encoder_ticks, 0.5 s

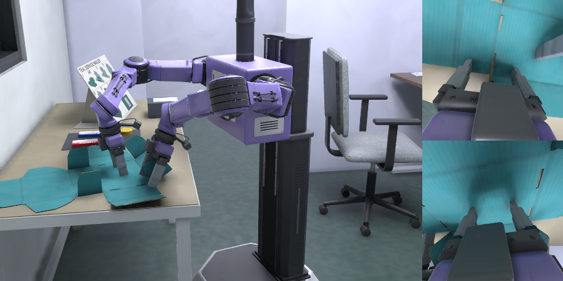R joints 96 19 75 84 -44 -99 91, 490 -34 17, -16 -1 -99, 3 -100 0, 76. L joints 109 41 62 132 -92 -84 121, 430 108 24, 43 1 -90, 1 -100 0, 90. Torso joints 592. Base. Camera 758 1451 585, -35 -88 -31, -93 38 -2
3138,2264,2906,3005,1544,919,3082,76,3291,2515,2751,3549,1002,1096,3429,90,592,0,0,2048

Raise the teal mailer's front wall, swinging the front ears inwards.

3129,2260,2903,2997,1544,919,3075,76,3262,2497,2772,3422,1016,1139,3310,90,591,0,0,2048
